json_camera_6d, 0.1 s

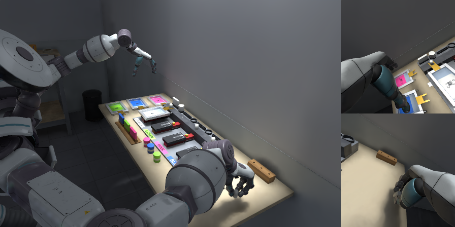R 253 303 930, -3 88 47, 96 -10 25, 11, tips 22 42 153, 33 73 154, 9 73 154. L -169 -266 1552, -3 88 47, -86 21 -46, 119, tips 22 14 152, 30 -130 154, 6 -130 154. Base. Camera 1616, 4 -88 -46
{"right": {"position": [0.253, 0.303, 0.930], "rotation": [-0.271, -0.458, 0.846, 0.962, -0.100, 0.254], "gripper": 0.011, "thumb": [0.022, 0.042, 0.153], "index": [0.033, 0.073, 0.154], "middle": [0.009, 0.073, 0.154]}, "left": {"position": [-0.169, -0.266, 1.552], "rotation": [0.508, 0.418, -0.753, -0.861, 0.211, -0.463], "gripper": 0.119, "thumb": [0.022, 0.014, 0.152], "index": [0.030, -0.130, 0.154], "middle": [0.006, -0.130, 0.154]}, "base": [0.000, 0.000, 0.000]}

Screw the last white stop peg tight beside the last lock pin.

{"right": {"position": [0.238, 0.265, 0.970], "rotation": [-0.296, -0.453, 0.841, 0.954, -0.105, 0.280], "gripper": 0.000, "thumb": [0.022, 0.051, 0.151], "index": [0.033, 0.070, 0.153], "middle": [0.009, 0.068, 0.153]}, "left": {"position": [-0.169, -0.266, 1.552], "rotation": [0.508, 0.417, -0.754, -0.861, 0.211, -0.463], "gripper": 0.119, "thumb": [0.022, 0.014, 0.152], "index": [0.030, -0.130, 0.154], "middle": [0.006, -0.130, 0.154]}, "base": [0.000, 0.000, 0.000]}
